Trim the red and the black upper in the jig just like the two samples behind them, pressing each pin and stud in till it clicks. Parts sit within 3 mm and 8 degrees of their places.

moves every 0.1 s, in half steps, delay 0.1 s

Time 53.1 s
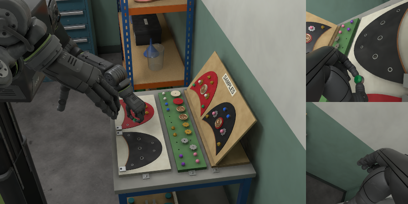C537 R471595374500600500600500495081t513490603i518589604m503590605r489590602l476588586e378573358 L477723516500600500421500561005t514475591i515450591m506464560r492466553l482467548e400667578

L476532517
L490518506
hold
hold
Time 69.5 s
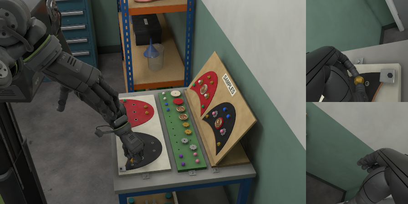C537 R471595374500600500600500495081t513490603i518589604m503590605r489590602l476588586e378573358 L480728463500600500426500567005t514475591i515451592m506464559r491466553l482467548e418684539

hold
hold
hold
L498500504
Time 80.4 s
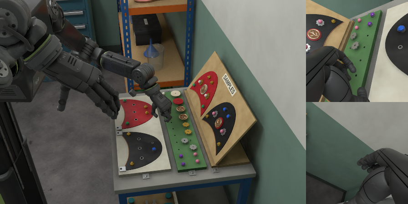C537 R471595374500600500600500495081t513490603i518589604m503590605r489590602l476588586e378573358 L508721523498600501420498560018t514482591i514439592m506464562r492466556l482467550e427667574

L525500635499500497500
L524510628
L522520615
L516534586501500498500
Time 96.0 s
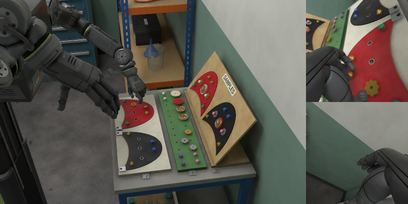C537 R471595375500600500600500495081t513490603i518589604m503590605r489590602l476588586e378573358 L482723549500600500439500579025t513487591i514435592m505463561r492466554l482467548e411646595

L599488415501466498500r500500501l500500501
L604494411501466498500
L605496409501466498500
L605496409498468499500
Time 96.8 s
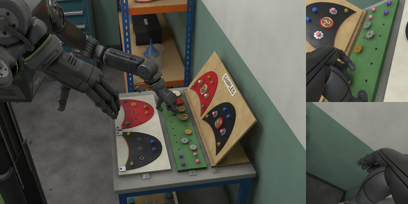C537 R471595374500600500600500494081t513490603i518589604m503590605r489590602l476588586e378573358 L517721519500600500414500550025t513487591i514435592m505464562r492466555l482467550e434671564

L588516421500468500500
L565530440500468500500
L541538462501468498500
L518532482501478498500
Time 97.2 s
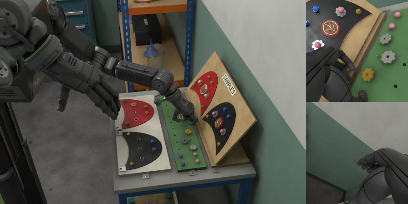C537 R471595374500600500600500494081t513490603i518589604m503590605r489590602l476588586e378573358 L533725506499600500405499531025t513487591i514435592m505464562r492466555l482467550e444673547

hold
hold
hold
hold
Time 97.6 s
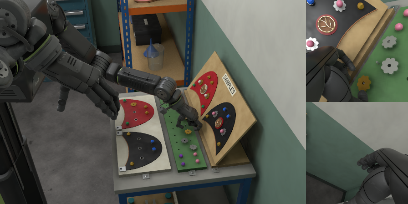C537 R471595374500600500600500495081t513490603i518589604m503590605r489590602l476588586e378573358 L533727505500600500403500526025t513487591i514435592m505464562r492466555l482467550e444674544

hold
hold
hold
L496500503
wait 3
L498508504t501495500i500505500
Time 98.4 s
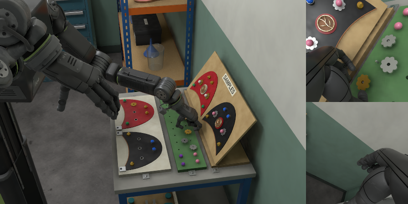C537 R471595374500600500600500495081t513490603i518589604m503590605r489590602l476588586e378573358 L533727505500600500403500526025t513487591i514435592m505464562r492466555l482467550e444674544

L498518504
L499524502i500505500
L499522502i500505500
L497514501i501505500
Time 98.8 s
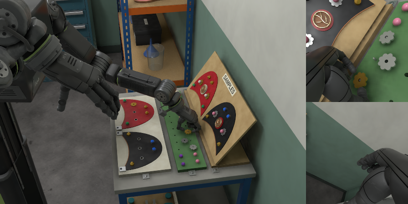C537 R471595374500600500600500495081t513490603i518589604m503590605r489590602l476588586e378573358 L533731505500600500403500526017t514482591i514441592m505464562r492466555l482467550e444674543

Lt500498500i501505500
Lt500497500i501505500
Lt500496500i500500499
Lt500500499i500501499
Lt500498498i500504498m500500499r500500499
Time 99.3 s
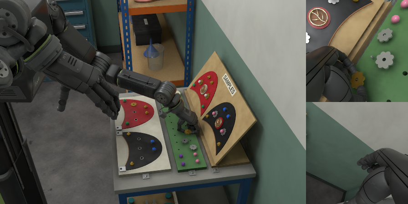C537 R471595374500600500600500495081t513490603i518589604m503590605r489590602l476588586e378573358 L533732505500600500403500526013t514480591i515444592m505464562r492466555l482467550e444674543

Lt500497498i501506498m500500497r500500497l500500498
L499498502t500497499
L499492502m500500497l501500498
L498484504m500500497r499500498l501500498
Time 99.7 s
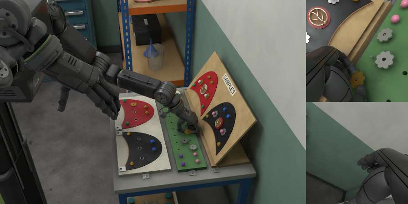C537 R471595374500600500600500495081t513490603i518589604m503590605r489590602l476588586e378573358 L533732505500600500403500526012t514479590i515445591m505463559r492466552l482467548e444674543

L498474504r499500498
L496468503m500500497r500500498l500500498
L488460505
L475456510
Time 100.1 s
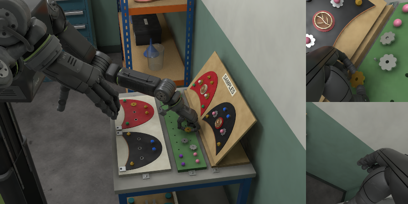C537 R471595374500600500600500495081t513490603i518589604m503590605r489590602l476588586e378573358 L533727506500600500403500526012t514478590i515445591m505463556r492466550l482467546e443674545

L448460524m500499499r500499499l500499499
L418470536
L395482546
L381492551
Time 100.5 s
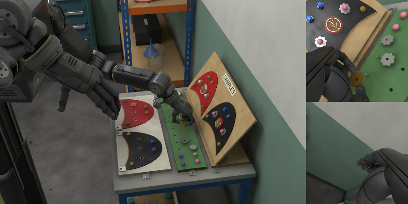C537 R471595374500600500600500495081t513490603i518589604m503590605r489590602l476588586e378573358 L521721510501600500403500526012t514478590i515445591m505462554r492465549l482466545e433676554

L376498553r499499499l500499499
L376500553
L374502552
L376506553
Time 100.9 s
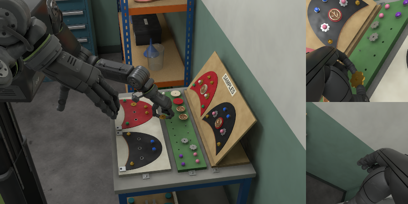C537 R471595374500600500600500495081t513490603i518589604m503590605r489590602l476588586e378573358 L501721519501600500403501526012t514478590i515445591m505462554r491465548l482465544e415675566

L382520549
L397534543
L425546530
L455548520
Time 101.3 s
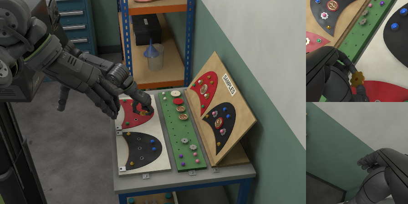C537 R471595374500600500600500495081t513490603i518589604m503590605r489590602l476588586e378573358 L484724526500600500403500526012t514478590i515445591m505462554r491465548l482465544e399670574

L480536510
hold
hold
hold
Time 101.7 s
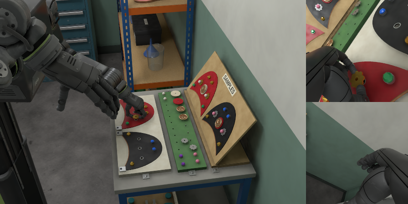C537 R471595374500600500600500495081t513490603i518589604m503590605r489590602l476588586e378573358 L481730528500600500403500526012t514478590i515445591m505462554r491465548l482465544e396670574

hold
L497502501500496500500
L497504501500494500500
L498508499
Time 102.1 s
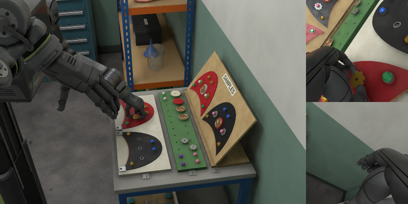C537 R471595374500600500600500495081t513490603i518589604m503590605r489590602l476588586e378573358 L480730528500600500403500524012t514478590i515445591m505462554r491465548l482465544e396671573

L498508499
hold
hold
hold
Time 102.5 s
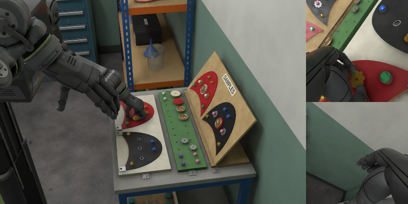C537 R471595374500600500600500495081t513490603i518589604m503590605r489590602l476588586e378573358 L480731528500600500403500523012t514478590i515445591m505462554r491465548l482465544e396671572

L497498501i500504499
Lt500499500i500501500
Lt500501500i500499500
L499498502t500502500
Lt500503500i500499500
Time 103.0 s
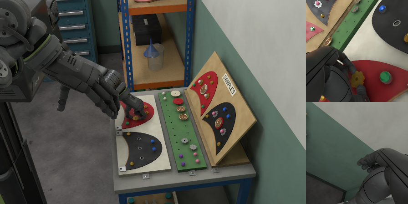C537 R471595374500600500600500495081t513490603i518589604m503590605r489590602l476588586e378573358 L480731528500600500403500523014t514479591i514443592m505462554r491465548l482465544e396671572

L499496502t500503500i500498500
L499488502t499505500i499494500m500500501r500500501l500500501
L500478500t499505500i499492500m500501504r500500503l500501503
L506464496m500500505r500500503
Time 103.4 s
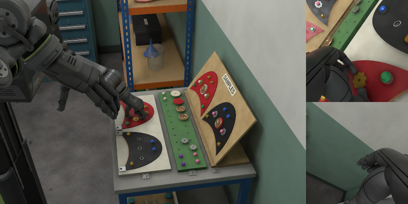C537 R471595374500600500600500495081t513490603i518589604m503590605r489590602l476588586e378573358 L480729528500600500403500524022t513485591i514438592m505463556r491465550l482465545e396671573

L517454488m500500505r500500503l501502504
L542454469498502499500m500500504
L569462449r500500502
L592476434500504500500m500500502l500500501
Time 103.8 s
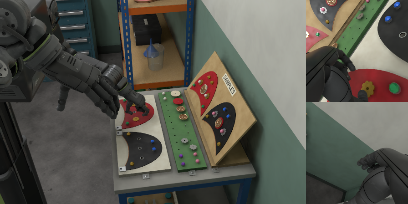C537 R471595374500600500600500495081t513490603i518589604m503590605r489590602l476588586e378573358 L485723525500600500403500524025t513486591i513435592m505463561r491465553l482467549e402673571

L604486424r500500501l500500501
L608492421r500500501
L608496419498502499500
L608496421498504499500r500501501
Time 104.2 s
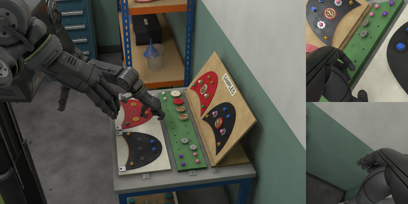C537 R471595374500600500600500495081t513490603i518589604m503590605r489590602l476588586e378573358 L502721512499600500403499525025t513487591i513435592m505463562r491465554l482467550e420679558

L608498421
L603506426
L593516432499502497500r500501501
L568530451499504497500
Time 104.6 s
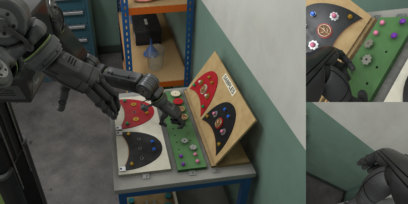C537 R471595374500600500600500494081t513490603i518589604m503590605r489590602l476588586e378573358 L521721498499600500404499527025t513487591i513435592m505463562r491466555l482467550e437678543

L542536469
L518530486
hold
hold
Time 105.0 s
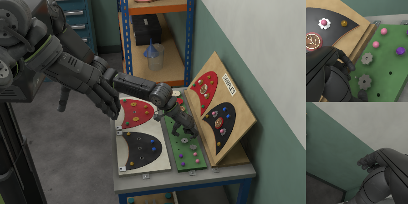C537 R471595374500600500600500495081t513490603i518589604m503590605r489590602l476588586e378573358 L529727492500600500404500529025t513487591i513435592m505463562r491467556l482467550e442676538

L498500504
hold
hold
hold
L498510504t500498500i500503500
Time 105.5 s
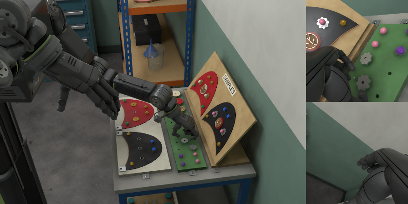C537 R471595374500600500600500495081t513490603i518589604m503590605r489590602l476588586e378573358 L529727493500600500404500529025t513487591i513435592m505463562r491467556l482467550e442676538

L498520504t501496500i501505500
L499526502i501505500
L499522502t500497500i500505500
L497514501t500498500i500505500
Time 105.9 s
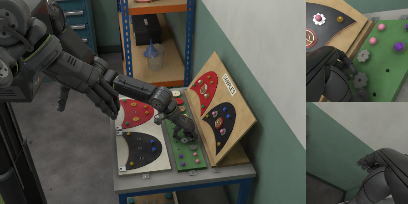C537 R471595374500600500600500495081t513490603i518589604m503590605r489590602l476588586e378573358 L529731493500600500404500529018t514483591i514440592m505463562r491467556l482467550e442676537

L497506501t500498500i500505500
Lt501497500i501505500
Lt501496500i501505500
Lt500500499i500501499
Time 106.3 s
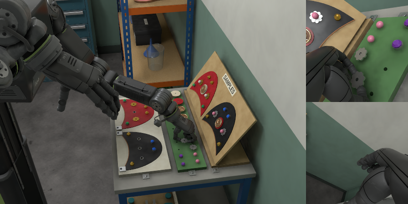C537 R471595374500600500600500495081t513490603i518589604m503590605r489590602l476588586e378573358 L529732493500600500404500529013t514480591i515445592m505463562r491467556l482467550e442676537

Lt499498499i500503498m500500499r500499499l500500499
Lt500497498i501504497m500500497r500500497l501500498
L499498502t500495499i501505499
L499492502i501505499m500500497r500500498l501499498e505496507
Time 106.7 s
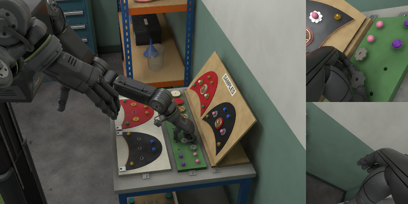C537 R471595374500600500600500495081t513490603i518589604m503590605r489590602l476588586e378573358 L529732493500600500404500529012t514479590i515445591m505463560r491466553l482467548e442676537

L499484502m500500497r500500498l501500498e507494512
L496474503r500500498l500500498e506494514
L496468503500502500500m500500497r500500498l500500498e504496515
L489460504500514500500
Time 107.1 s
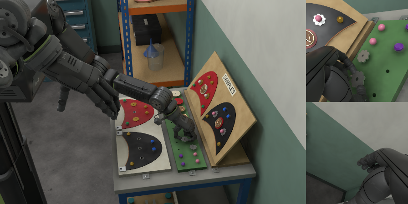C537 R471595374500600500600500495081t513490603i518589604m503590605r489590602l476588586e378573358 L529728493500600500404500529012t514479591i515445592m505463557r492467551l482467546e443676539

L476456504500528500500m500500498r500499498l500499499
L445460509500538500500
L414468511500542500500
L388482514500542500500
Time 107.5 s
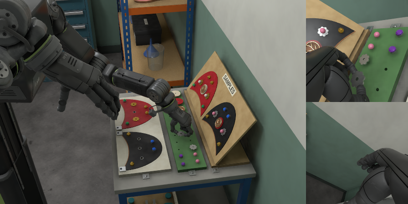C537 R471595374500600500600500495081t513490603i518589604m503590605r489590602l476588586e378573358 L521722494501600500411501546012t514479591i515445592m505463555r492466549l482466545e439675548

L375492514499542502500
L368500515499542502500
L370506515499544502500r500499499l500499499
L379520514499544502500
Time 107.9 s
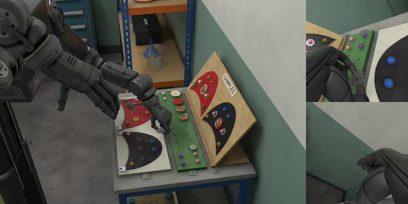C537 R471595374500600500600500495081t513490603i518589604m503590605r489590602l476588586e378573358 L498721496501600500428501569012t514479591i515445592m505463555r492465549l482465544e428675562

L394534513499544502500
L422546509499542502500
L452546508499540502500
L478534505499528502500
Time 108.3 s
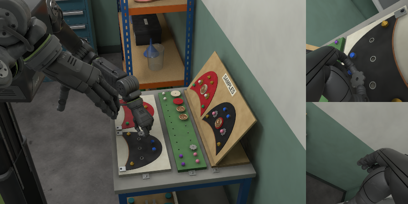C537 R471595374500600500600500495081t513490603i518589604m503590605r489590602l476588586e378573358 L486728497501600500444500583012t514479591i515445592m505463555r492465548l482465544e423671570

hold
hold
hold
hold
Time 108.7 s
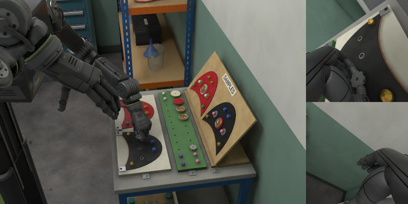C537 R471595374500600500600500495081t513490603i518589604m503590605r489590602l476588586e378573358 L485730498500600500450500586012t514479591i515445592m505463555r492465548l482465544e424670571

L497502501500498500500
L497504501500496500500
L497506501
L497506501
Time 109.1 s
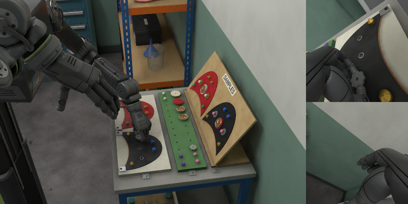C537 R471595374500600500600500495081t513490603i518589604m503590605r489590602l476588586e378573358 L485730498500600500448500586012t514479591i515445592m505463555r492465548l482465544e424671570

hold
hold
hold
Lt500498499i500504498
L499498502t500499500i500502500
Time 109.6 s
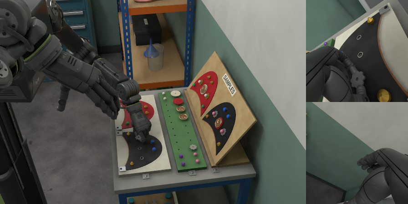C537 R471595374500600500600500495081t513490603i518589604m503590605r489590602l476588586e378573358 L485731498500600500448500586012t514479591i515445592m505463555r492465548l482465544e424671570

Lt500501500i500499500
Lt500502500
L497498501t500502500i500498500
L497494501t500503500i500498500
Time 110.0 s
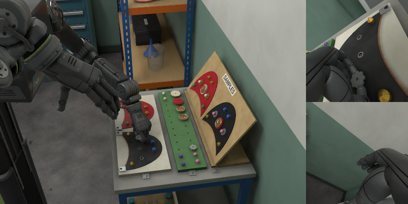C537 R471595374500600500600500495081t513490603i518589604m503590605r489590602l476588586e378573358 L485731498500600500448500586015t514481591i514443593m505463555r492465548l482465544e424671570

L497486501t499505499i499493499m500500501r500500501l500500501
L499478502500498500500t499506499i499492499m500501504r500501504l500502502
L504466500500488500500m500500505l500501502
L517458497500476500500t500501500m500500505r500500503l501502503
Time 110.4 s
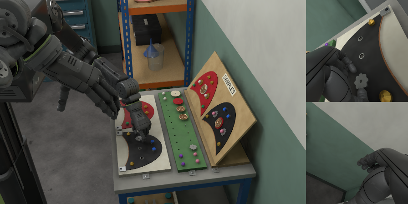C537 R471595374500600500600500495081t513490603i518589604m503590605r489590602l476588586e378573358 L485728498500600500448500585023t513486590i514436592m505464557r492466551l482466545e424671571

L541456489500468500500m500500504r500500503
L571462482500464500500r500500502l501501502
L595474473501464498500r500500502
L611486470501462498500l500500501
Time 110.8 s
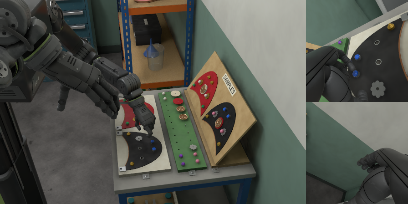C537 R471595374500600500600500495081t513490603i518589604m503590605r489590602l476588586e378573358 L493722495500600500433500574024t513486591i513435592m505464562r492466554l482468548e427674564

L618494469501462498500l500500501
L620496468500464500500r500501501l500500501
L618496469500464500500
L618500469501464498500
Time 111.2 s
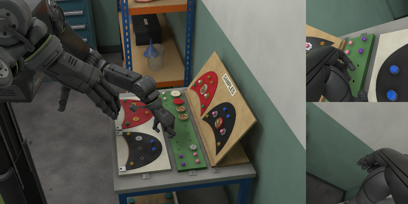C537 R471595374500600500600500494081t513490603i518589604m503590605r489590602l476588586e378573358 L516721489499600500417499556024t513486591i513434592m505464562r492466556l482468549e439675549

L611508470499462497500l500499501
L600518473499462497500
L570530481501464498500
L543534490502466496500
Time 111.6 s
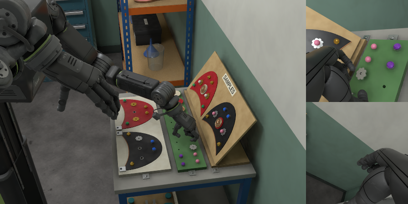C537 R471595374500600500600500494081t513490603i518589604m503590605r489590602l476588586e378573358 L532723485499600499408499538024t513486591i513434592m505464562r492467556l482467550e449672533

L518526495502476496500
L504514500
hold
hold
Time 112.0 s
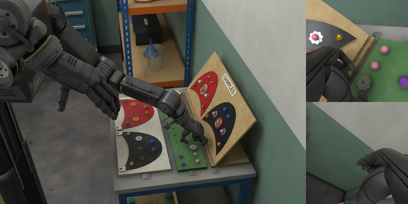C537 R471595374500600500600500495081t513490603i518589604m503590605r489590602l476588586e378573358 L536727483500600500403500526024t513486591i513434592m505464562r492467556l482467550e450672529

hold
hold
L499510502t500495500i500505500
L499520502
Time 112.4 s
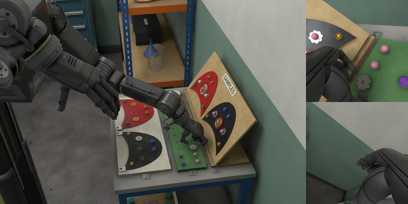C537 R471595374500600500600500495081t513490603i518589604m503590605r489590602l476588586e378573358 L536728483500600500403500526023t513485591i513436592m505464562r492467556l482467550e450672529

L498524504i500505500
L498522504i501505500
Li501505500
L497506501t501498500i501505500
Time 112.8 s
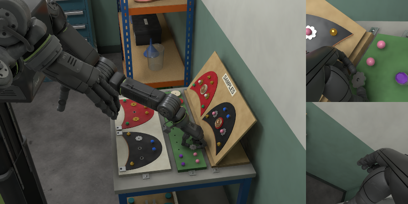C537 R471595374500600500600500495081t513490603i518589604m503590605r489590602l476588586e378573358 L536731484500600500403500526015t513481591i514443592m505464562r492467556l482467550e450672527

Lt501497500i501505500
Lt501496500i500501500
Lt500499499i500502499r500500499
Lt500497499i500504498m500500498r500500498l500500498
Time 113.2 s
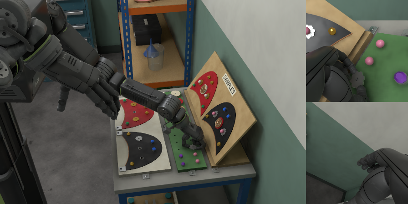C537 R471595374500600500600500495081t513490603i518589604m503590605r489590602l476588586e378573358 L536732483500600500403500526013t514479591i515444592m505464562r492467556l482467550e450672527

Lm500500497r500500497
L499498502t500496499i501506498l501500498
L499492502m500500497r500500498l501500498
L498484504r500500498
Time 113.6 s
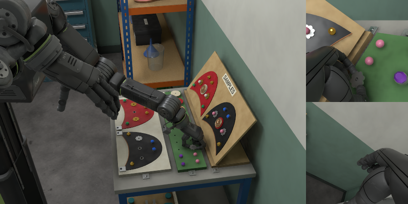C537 R471595374500600500600500495081t513490603i518589604m503590605r489590602l476588586e378573358 L536732483500600500403500526012t514479591i515445592m505464559r492467553l483467548e450672527

L498474504m500500497r500500498l500500498
L496468503500502500500
L487458498500514500500m500500498r500499498l500500498
L471454495500528500500
